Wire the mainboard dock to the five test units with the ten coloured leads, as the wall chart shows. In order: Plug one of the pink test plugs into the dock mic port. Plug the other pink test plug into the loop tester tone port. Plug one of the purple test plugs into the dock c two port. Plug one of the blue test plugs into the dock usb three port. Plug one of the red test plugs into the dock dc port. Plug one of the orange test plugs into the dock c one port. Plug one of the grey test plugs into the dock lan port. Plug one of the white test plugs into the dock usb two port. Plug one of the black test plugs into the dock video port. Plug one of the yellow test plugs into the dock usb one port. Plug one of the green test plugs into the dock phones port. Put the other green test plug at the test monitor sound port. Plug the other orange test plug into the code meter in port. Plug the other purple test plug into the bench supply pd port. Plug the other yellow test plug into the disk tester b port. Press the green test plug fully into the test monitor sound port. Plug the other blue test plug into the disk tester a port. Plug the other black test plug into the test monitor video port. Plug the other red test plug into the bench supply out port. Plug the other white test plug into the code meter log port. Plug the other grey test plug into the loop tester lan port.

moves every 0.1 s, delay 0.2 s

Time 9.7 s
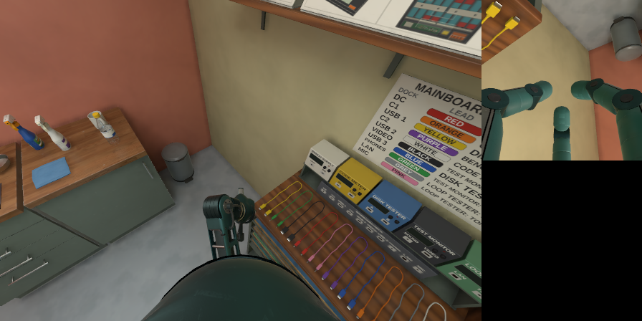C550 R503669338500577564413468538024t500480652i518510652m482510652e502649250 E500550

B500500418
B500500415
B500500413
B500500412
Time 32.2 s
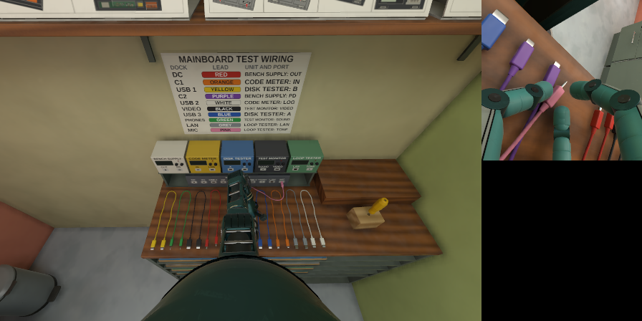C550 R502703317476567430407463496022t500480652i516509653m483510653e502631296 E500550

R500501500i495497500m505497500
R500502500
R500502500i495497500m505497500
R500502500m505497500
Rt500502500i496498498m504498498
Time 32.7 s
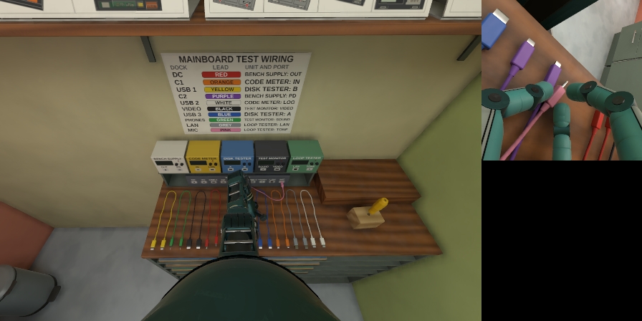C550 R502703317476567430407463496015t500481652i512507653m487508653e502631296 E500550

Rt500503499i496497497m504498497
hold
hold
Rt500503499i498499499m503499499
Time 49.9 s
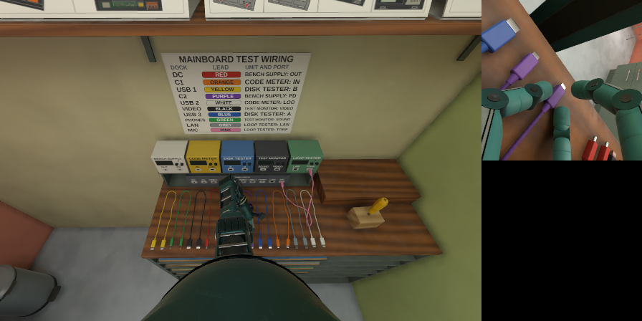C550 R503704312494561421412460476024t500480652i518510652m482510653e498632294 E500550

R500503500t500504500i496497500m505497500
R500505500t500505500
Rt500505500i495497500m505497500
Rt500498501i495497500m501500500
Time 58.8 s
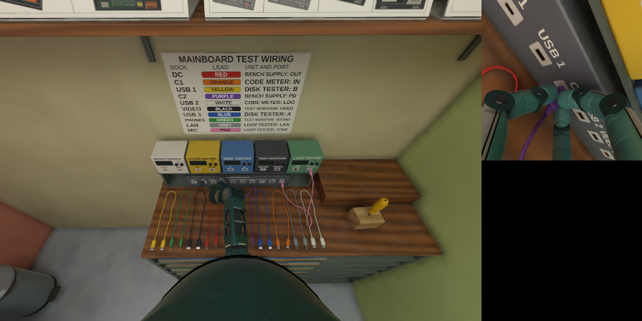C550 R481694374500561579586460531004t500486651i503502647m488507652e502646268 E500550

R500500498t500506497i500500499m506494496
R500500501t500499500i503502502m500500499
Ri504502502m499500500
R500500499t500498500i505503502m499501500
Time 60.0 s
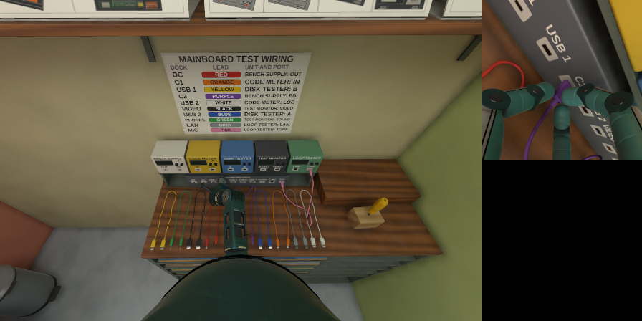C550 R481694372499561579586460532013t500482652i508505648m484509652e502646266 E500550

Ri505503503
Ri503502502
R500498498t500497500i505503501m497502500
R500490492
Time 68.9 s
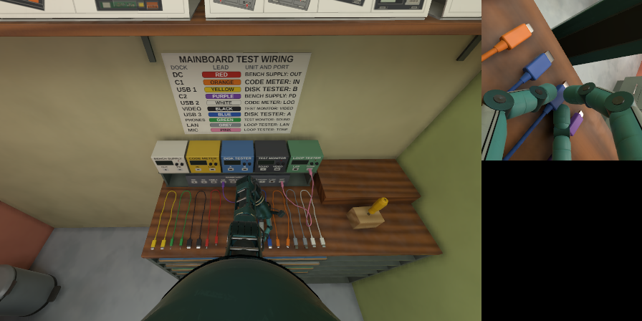C550 R523704316499567426413462467012t500485651i509505650m485509652e506634292 E500550

R498477543517524508500t500504498i503501501m506496497
R497475539513528510500t500503499i506503503m505497498
R495477531509531511500
R493480524506532511500
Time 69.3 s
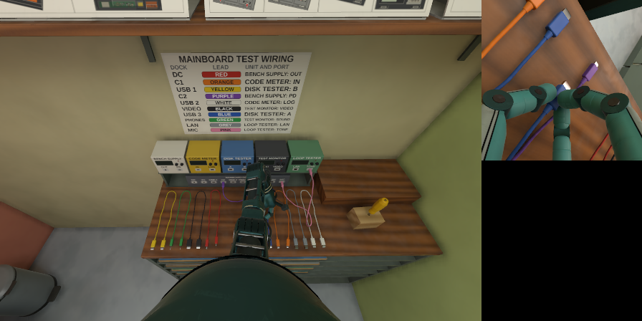C550 R522698332476581447410461482008t500484651i505503647m486508652e510633294 E500550

R492482522505533511500m505497498
R492483523505533510500
R493485524505533510500t500505498
R495488525504533510500t500504498
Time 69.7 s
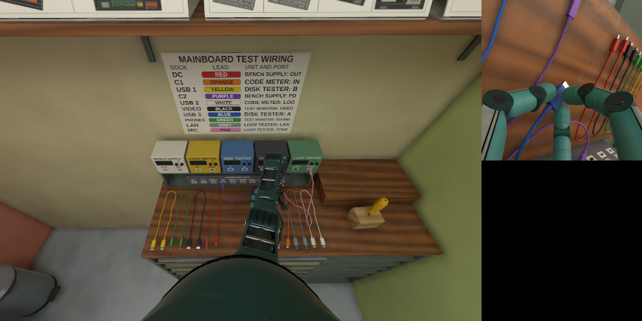C550 R518690343445579473417448518012t500484652i509505649m485509652e518628298 E500550

R496492524503533509500t500505498i499499500m507496497
R497497521501533509500t500504498i500500501m505497497
R497500518500534508500
R497501516499534508500
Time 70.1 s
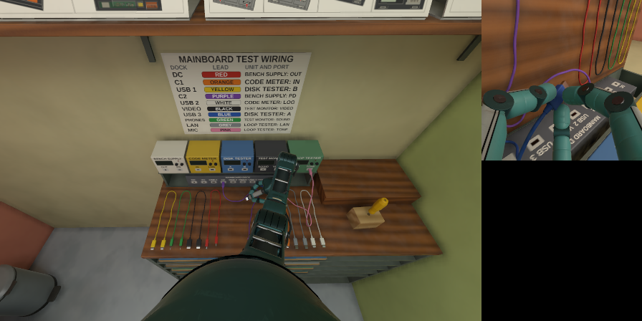C550 R515685353431572503437437546012t500484652i509505649m485509652e523628297 E500550

R498501513498533508500m505497498
R499501511497533509500
R500502509497534509500
R501503509496534509500
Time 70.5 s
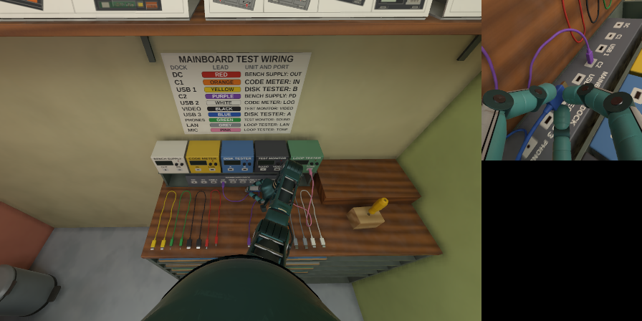C550 R514685361434564539477433571012t500484652i509505650m485509652e523632291 E500550

R501505508496533509500
R501507506496533509500
R501510503495533509500
R502511502495533510500
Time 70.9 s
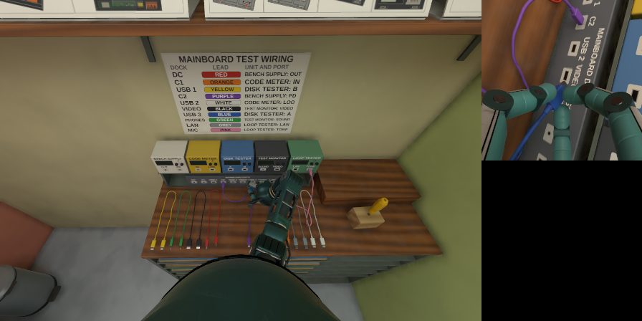C550 R515686365451560563520437575012t500484652i509505650m485509652e521638283 E500550

R502510503495533510500
R502509504495532510500i499500499m506496497
R502507505496531510500i500500499
R502506505496528510500
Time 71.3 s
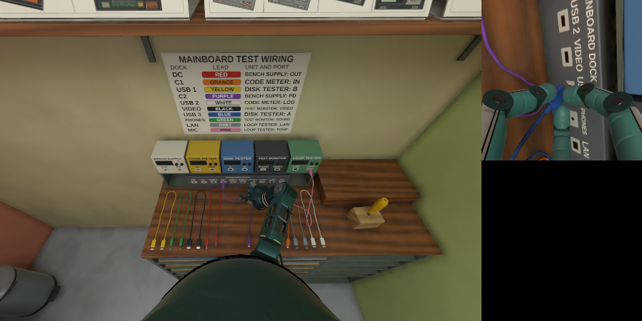C550 R516690367476560576561448560012t500484652i509505650m485509652e517643273 E500550

R500505505497523508500
R499504505498517506500
R499502503500510503500
hold
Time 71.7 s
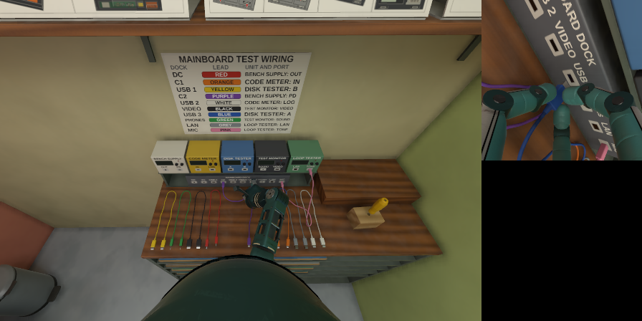C550 R517693369497563578584460536012t500484652i509505649m485509652e513645269 E500550

R500500500
hold
R499500501
R499500504498499500500
R499500507497499500500
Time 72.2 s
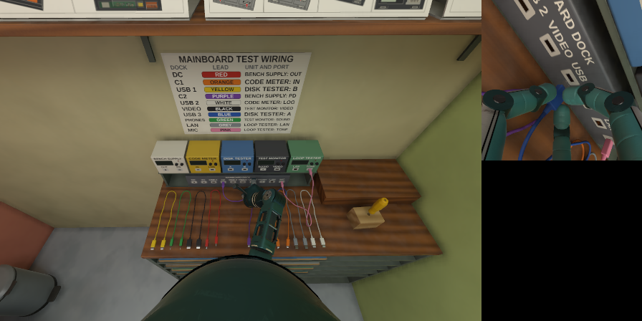C550 R517693370501562578587461530012t500484652i509505649m485509652e512646267 E500550

R499500508
R500500506499500500500
R500500504
R500500502
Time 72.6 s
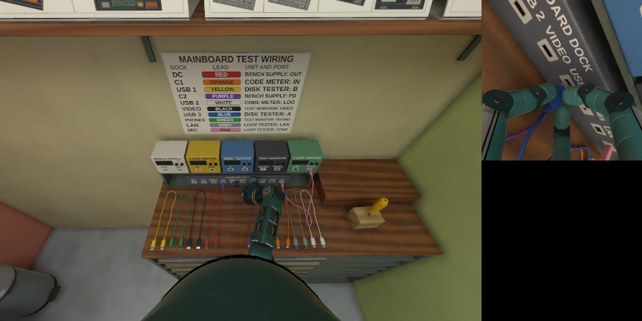C550 R517693372500564577587462532012t500484652i509505649m485509652e513645271 E500550

R500500502
R500499503
R500500503
hold
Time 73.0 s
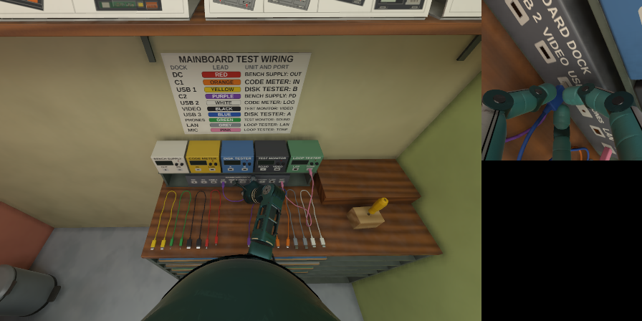C550 R517693373500565576587462532012t500484652i509505649m485509652e513644272 E500550

Rt500505498i498499500m507496497
Rt500507497i497498499m509495496
Rt500509496i494496497m512493494
R500500504t500515492i487493491m520489488
R501500505t500520489i484491487m525486483
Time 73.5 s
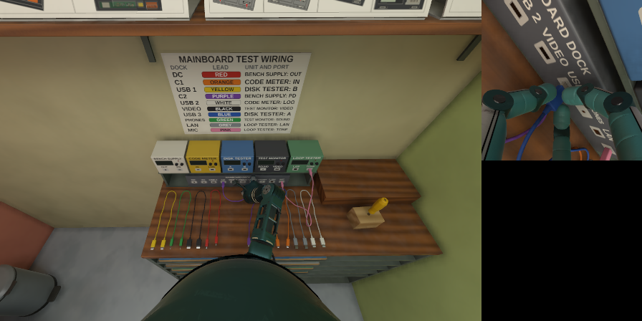C550 R517693374500565576587462532011t500485652i508504649m485509652e513644273 E500550

R500500507i488493490m525486483
R500500508t500520489i493496495m526486483
R500500510i495497497
R500500512
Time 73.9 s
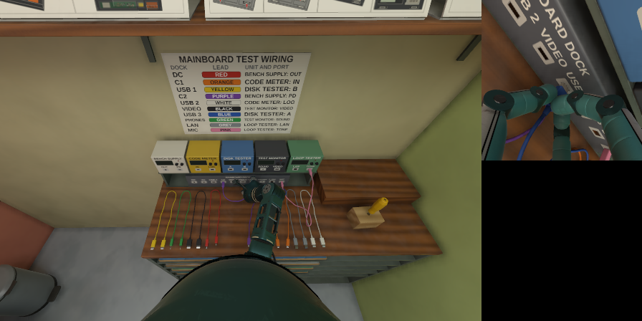C550 R517693374500565576587462532006t500486651i497498642m486508651e513644274 E500550

R500500514
R500500515
R500500512
hold
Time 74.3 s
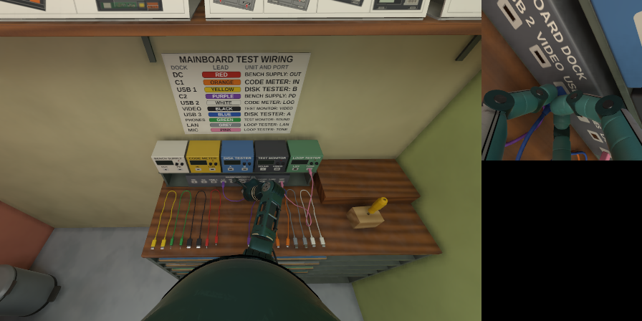C550 R517693377500565576587462532006t500486651i497498641m486508651e513643277 E500550

hold
R500499503t500517491i499500500m523487486
R500499496t500515492i502501502m520488488
R500500496t500513493i503502503m519489489
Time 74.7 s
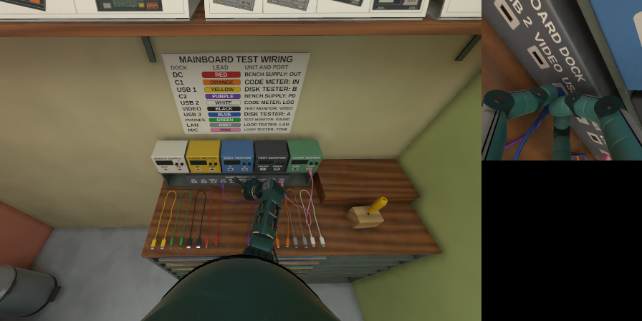C550 R517694378500566575587462533007t500486651i495497640m486508651e514642278 E500550

Rt500511495i506503505m515491492
R500499497t500509496i507504505m513492493
Rt500506498i509505506m509495496
Rt500507497i506503504m510494495
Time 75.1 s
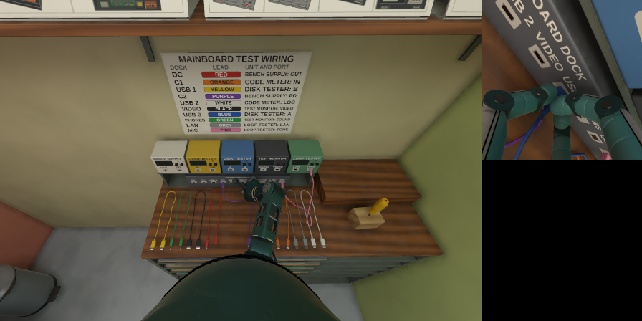C550 R517693375500565576587462532006t500486651i497498642m486508652e513643273 E500550

Rt500509496i502501501m512493494
Rt500507497i499499499m510494495
R500500501t500502499m503498499
R500500503t500499500i500500499m499500500
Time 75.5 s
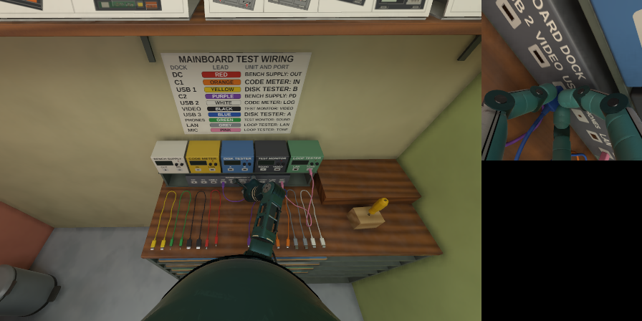C550 R517693375500564577587462532008t500485652i504502648m485508652e513643273 E500550

R500500502t500498500i501501500m499501500
R500500500t500498500i502501501m498501500
R500500497t500498500i503502501m498501500
R500500495t500496500i504502501m497502500
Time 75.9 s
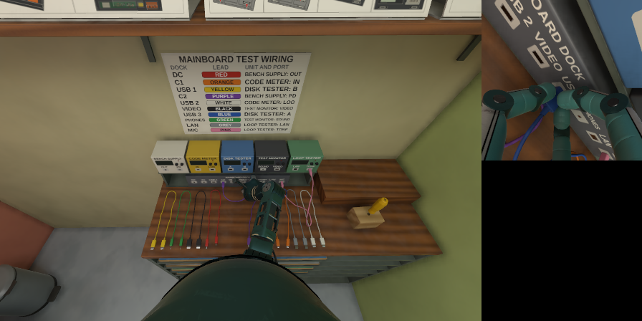C550 R517693376500565576587462532009t500483652i503502646m484509653e513643275 E500550

R500500493t500497500
R500500491i508504503m499500500
Ri509505504
R500500498i509505504
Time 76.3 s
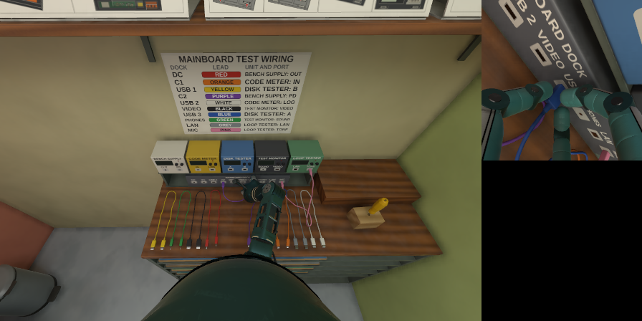C550 R517693374500565576587462532015t500480652i506504647m482510653e513644273 E500550

Ri506504503
hold
R500499499t500498500i503502501m499501500
R500491492
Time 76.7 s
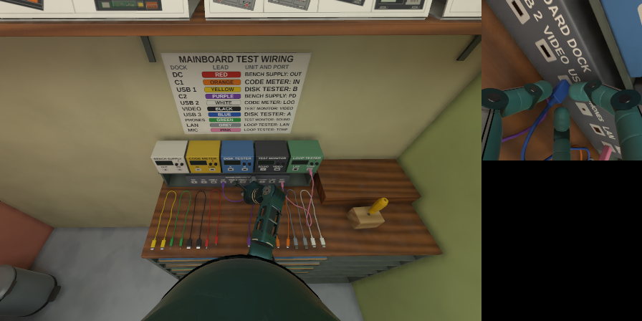C550 R517693373500565576587462532024t500479652i516509652m481511652e513644271 E500550

R500484486501497499500i502501500
R496485486503487495500
R490491490505477491500
R485496491506470489500
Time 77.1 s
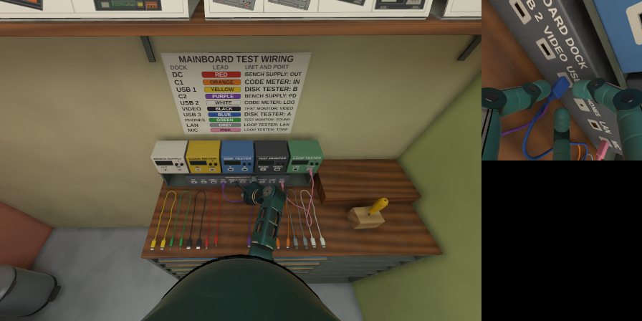C550 R517690370499564577586461533028t500477652i519511652m481511653e512645268 E500550

R482498490507467490500
R480499487507466490500
R478500486507466491500
R476500485507465491500
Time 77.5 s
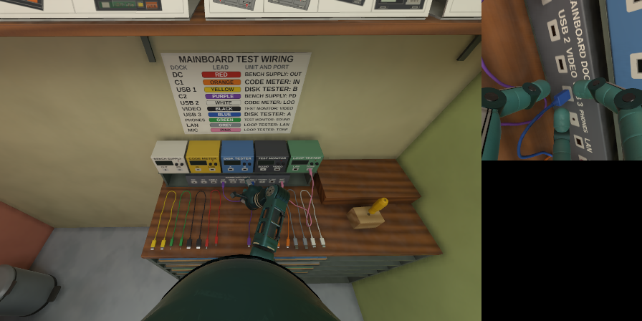C550 R512687366481560578566449555028t500477652i519511652m480511653e513645269 E500550

R476501485507465492500
R477501486507465492500
R477501486507465493500
R477500486507465493500
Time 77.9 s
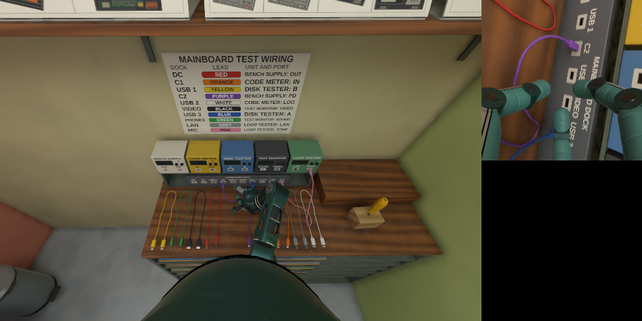C550 R501687359449556566522435573028t500477652i519511652m480511653e513644271 E500550

R477500486507464494500
R477500488507464494500
R477500488506465494500
R476500490505465493500
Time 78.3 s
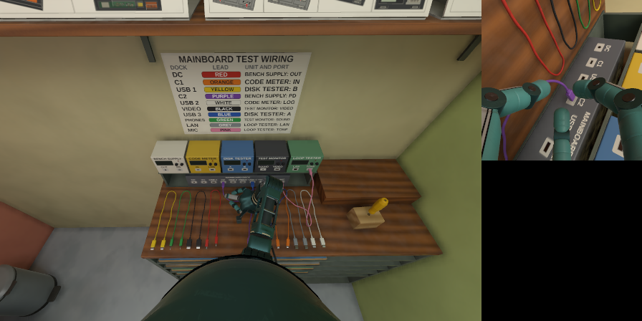C550 R492688353430556544485428568028t500477652i519511652m480511653e513642277 E500550

R476500491505465493500
R477500491504464492500
R478500490502465492500
R479499489500465491500
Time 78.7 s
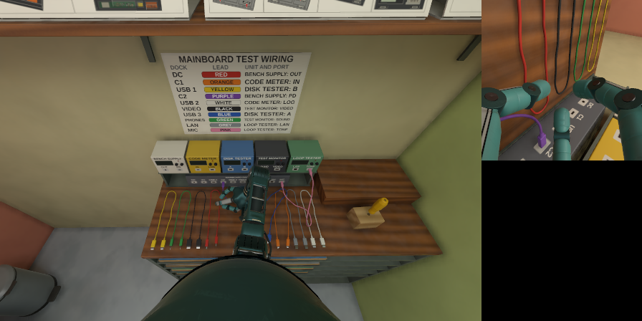C550 R481688347421561506446426540028t500477652i519511652m480511653e509638285 E500550

R480500487499465490500
R480501484498465488500
R481504481496466488500
R485505476495467486500
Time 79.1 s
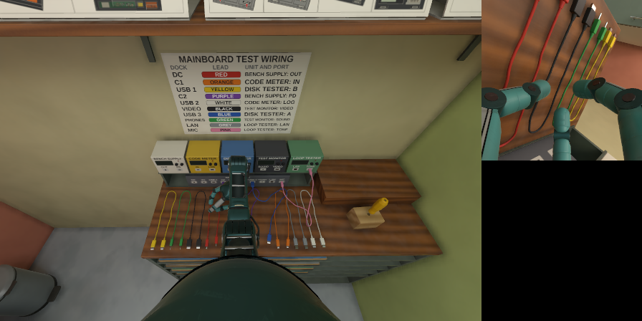C550 R473688341436570470425434506028t500477652i519511652m480511653e501633293 E500550

R490507471494469485500
R499509465493472483500
R506510461491475482500
R510509464491482484500
